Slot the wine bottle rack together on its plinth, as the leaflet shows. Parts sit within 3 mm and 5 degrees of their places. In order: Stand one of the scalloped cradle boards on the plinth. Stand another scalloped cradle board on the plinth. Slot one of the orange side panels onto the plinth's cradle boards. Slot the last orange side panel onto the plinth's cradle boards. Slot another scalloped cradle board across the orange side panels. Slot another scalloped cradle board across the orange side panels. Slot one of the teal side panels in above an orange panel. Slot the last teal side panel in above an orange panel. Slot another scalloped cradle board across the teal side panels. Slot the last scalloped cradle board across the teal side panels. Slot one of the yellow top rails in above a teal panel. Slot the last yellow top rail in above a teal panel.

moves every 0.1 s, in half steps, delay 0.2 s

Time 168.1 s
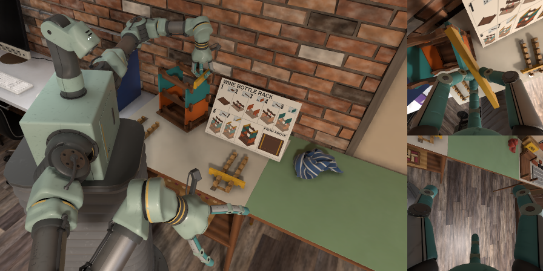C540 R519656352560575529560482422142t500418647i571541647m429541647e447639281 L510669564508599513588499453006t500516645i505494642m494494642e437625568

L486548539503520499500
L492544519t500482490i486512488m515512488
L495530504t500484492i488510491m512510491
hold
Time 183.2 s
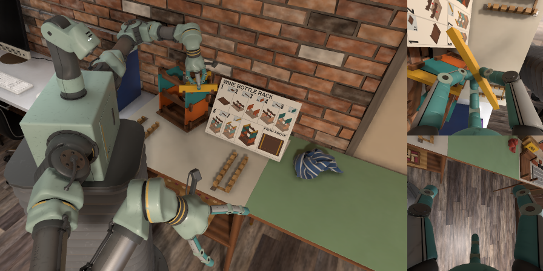C540 R519656352560575529560482422142t500418647i571541647m429541647e448640281 L505672546517598503519500402006t500516645i506494642m494494642e433628569

L427462629502464501500i495519491
L427470629502462501500
L427476629502462501500
L425482631502462501500t499473482i496519492m508520488
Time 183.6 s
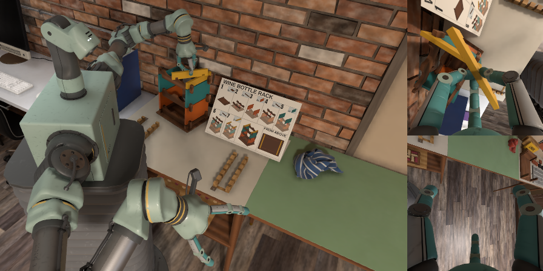C540 R519656352560575529560482422142t500418647i571541647m429541647e448640281 L494666565517598506537499407006t500517645i506495642m494495642e422635570

L426484634502462501500e458502498
Re500494500 L424486632502462501500e461488497
L424488632502462501500e465480498
Re501496498 L426502626502464501500e468478497
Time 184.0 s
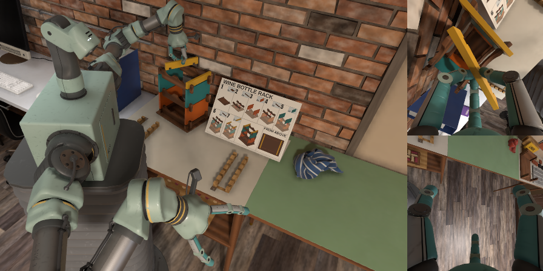C540 R519656352560575529560482422142t500418647i571541647m429541647e448640281 L483664585515598508555499417006t500517645i507495642m495495642e414639570

L433516616502466501500e470480499
Re504506501 L447538592503474499500e475484495
L462554566503480499500t499475484i498517494m506518491
L477560537t499478487i501513496m502515494
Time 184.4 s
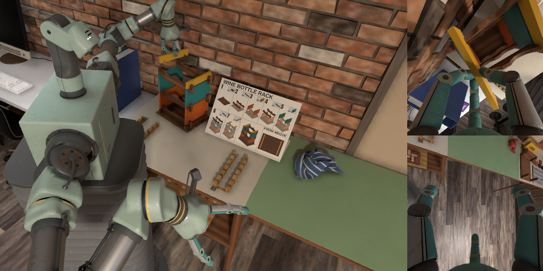C540 R519656352560575529560482422142t500418647i571541647m429541647e447639281 L473665605513599511570499429006t500517645i507495642m495495642e409636569

L488556518t499480488i502512497m501514495
L494538505t499478487
Lt499475485
Lt499474484
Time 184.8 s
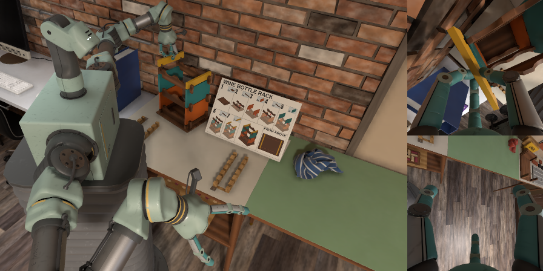C540 R519656352560575529560482422142t500418647i571541647m429541647e448639281 L469674612512599513575500433007t500517645i507495642m494495642e405636569

Lt499475485
L498498496
Lt499477486i501513497
hold
Lt499476485
hold
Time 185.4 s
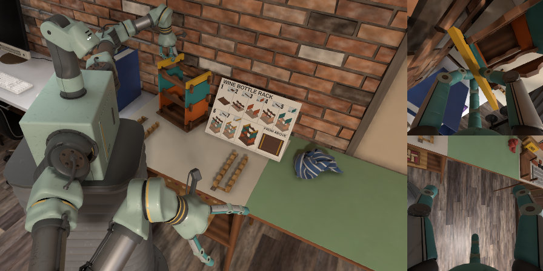C540 R519656352560575529560482422142t500418647i571541647m429541647e448639281 L469676612512598513575500433007t500517645i507495643m494494642e404637568

hold
hold
L497496498
L496496495
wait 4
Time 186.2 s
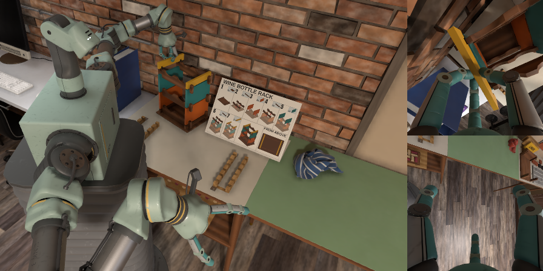C540 R519656352560575529560482422142t500418647i571541647m429541647e448639281 L469676611512598513575500433007t500517645i507495643m494494642e404637568

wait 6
L498498496503498499500
L498498496503496499500
L498500496506494499500
L497500498504494498500
L497504498503496499500
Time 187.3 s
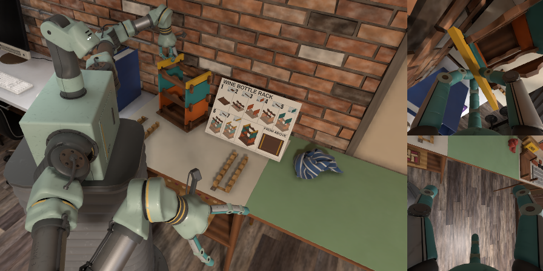C540 R519656352560575529560482422142t500418647i571541647m429541647e448639281 L469676611512598514576500435007t500517645i507495643m494494642e403637568

L497506498
L498508499
L498510499
L498510499
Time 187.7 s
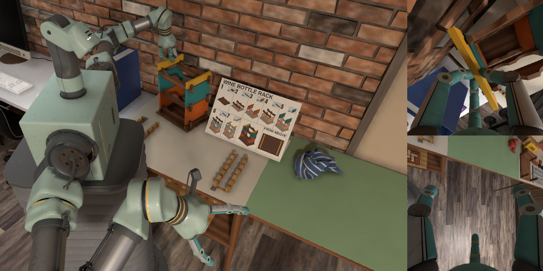C540 R519656352560575529560482422142t500418647i571541647m429541647e448639281 L469677611512598516577501436007t500517645i507495643m494494642e403638568

L497510498
L498510496
L497510498
L497510498
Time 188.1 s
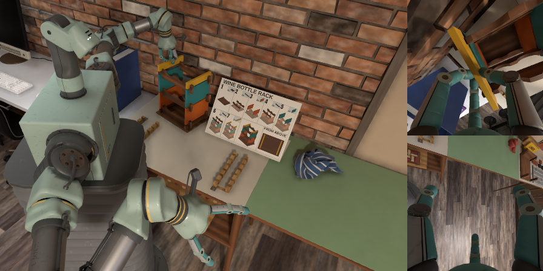C540 R519656352560575529560482422142t500418647i571541647m429541647e448639281 L469679611512598515577501436007t500517645i507495643m494494642e403638568

L498510499
L498510499
L498508499
hold
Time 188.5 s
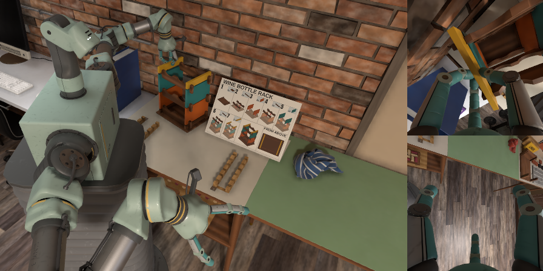C540 R519656352560575529560482422142t500418647i571541647m429541647e448639281 L469681611512598516577501436007t500517645i507495643m494494642e402638568

hold
hold
hold
hold
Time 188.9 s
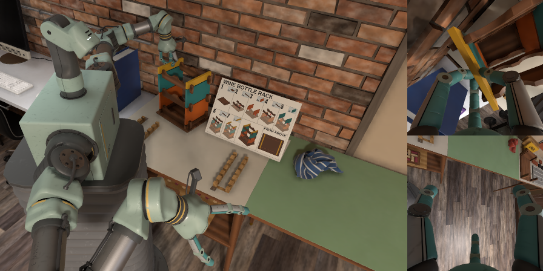C540 R519656352560575529560482422142t500418647i571541647m429541647e448639281 L469683611512598515577501436007t500517645i507495643m494494642e402639568

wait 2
Lt500486493i499505499m501507498
Lt500499500i500501500m500501500
Lt500501500i501499500m499499500
Lt500503500i503499500m498499500
Lt500503499i504499500m496499500
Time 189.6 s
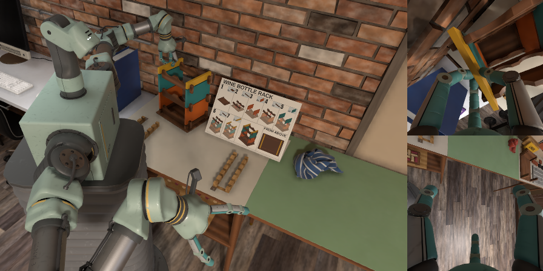C540 R519656352560575529560482422142t500418647i571541647m429541647e448639281 L469683611512598515577501436008t500518646i507494643m494494643e402639568

Lt500507500i510496501m489495501
Lt500509501i512494503m486494503
Lt500506501i511494503m487495503
Lm492497503
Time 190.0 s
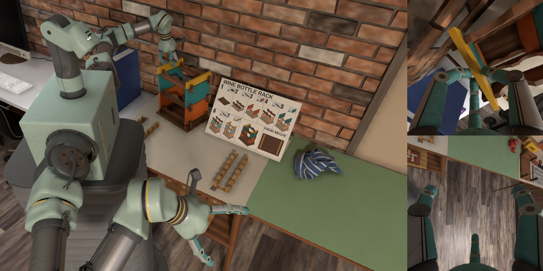C540 R519656352560575529560482422142t500418647i571541647m429541647e448639281 L469683611512598515577501436020t500523645i514492643m488491643e402639568

Li504498501m495498501
L497488498i503499501m497499501
L497470498
L497444498
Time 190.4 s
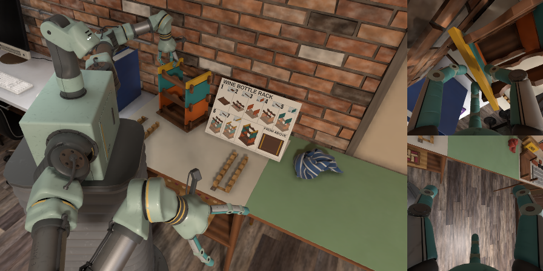C540 R519656352560575529560482422142t500418647i571541647m429541647e448639281 L469682611512598515577501436038t500528646i523487646m477486646e402639568

L497414498e519484504
L494396491t500508500i507496500m493496500e520476506
Re501496498 L488390475i508496500e509468501
L475406451i507496500m493496500e482462495
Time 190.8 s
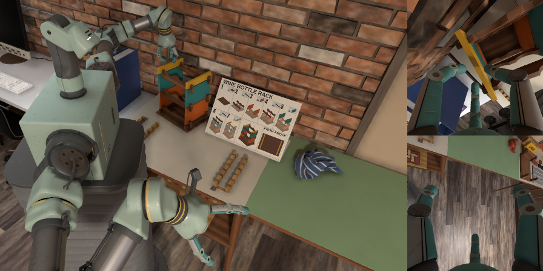C540 R519656352560575529560482422142t500418647i571541647m429541647e448639281 L468674611512598516577501436039t500528646i524486647m476486646e403637568

Re504506501 L460436424e446464487
L447464404e423468479
L441482395e416476474
L445492400
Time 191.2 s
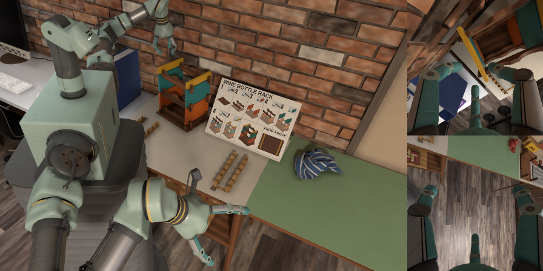C540 R519656352560575529560482422142t500418647i571541647m429541647e447639281 L465661604512598516577501436056t500536646i531482647m469482646e401632568

L455496416
L470500441
L482500466
hold
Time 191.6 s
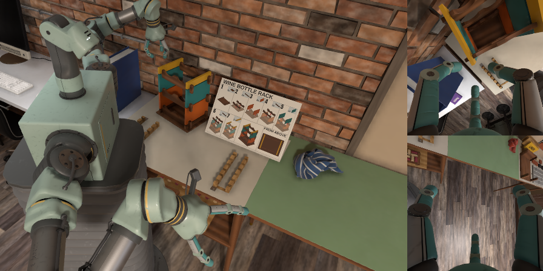C540 R519656352560575529560482422142t500418647i571541647m429541647e448639281 L457660590512598516577501436056t500536646i532482647m468482646e389630564

hold
hold
hold
hold
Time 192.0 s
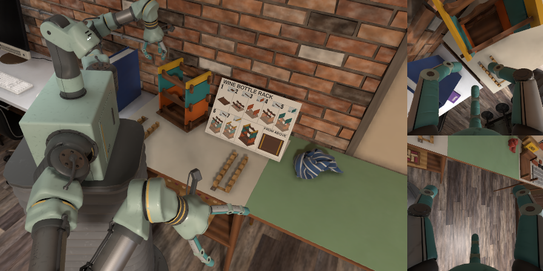C540 R519656352560575529560482422142t500418647i571541647m429541647e448639281 L456660587512598516577501436057t500536646i532482647m468482646e386630563

hold
hold
hold
hold
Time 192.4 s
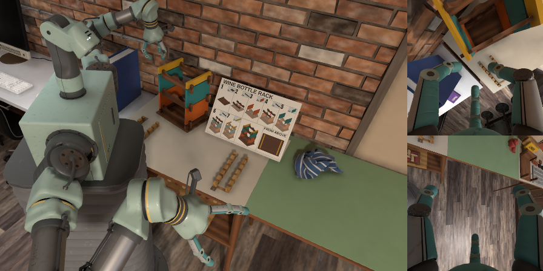C540 R519656352560575529560482422142t500418647i571541647m429541647e448639281 L456660587512598516577501436057t500536646i532482647m468482646e386630563

hold
hold
hold
hold
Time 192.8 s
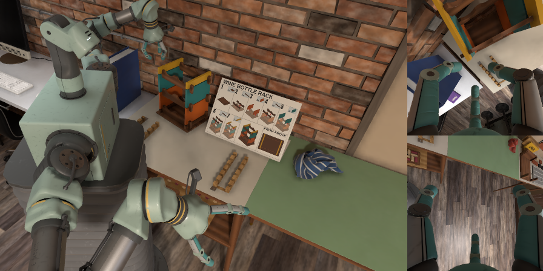C540 R519656352560575529560482422142t500418647i571541647m429541647e448639281 L456660587512598516577501436057t500536646i532482647m468482646e386630563

done
